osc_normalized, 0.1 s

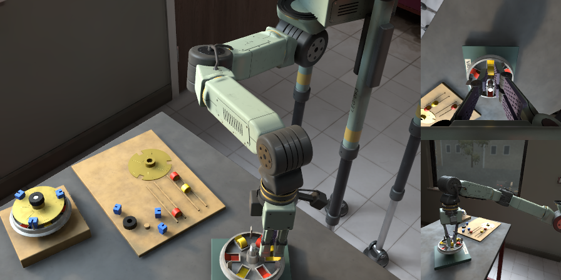R 552 509 926, 1 0 -100, 36 93 1, 13. Base. Camera 889 1048 1780, -27 -68 -68, -93 37 0

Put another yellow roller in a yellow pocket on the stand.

[-0.003, 0.002, -0.002, 0.000, 0.000, 0.000, 1.00, 0.000, 0.000, 0.000]
